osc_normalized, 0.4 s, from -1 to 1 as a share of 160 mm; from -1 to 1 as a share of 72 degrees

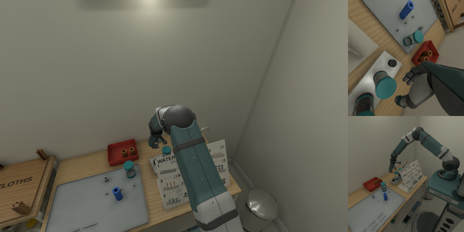R 675 15 179, 23 -58 -78, 23 81 -54, 42, tips 15 19 124, 21 75 125, 4 76 126. Base. Camera 22 146 940, 74 -25 -62, -32 -95 0

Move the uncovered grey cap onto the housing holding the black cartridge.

[0.015, -0.583, -0.003, 0.188, -0.108, -0.581, 0.13, 0.000, 0.000, 0.000, 0.000, 0.000, 0.000, 0.000, 0.000, 0.000, 0.000, 0.000, 0.000]
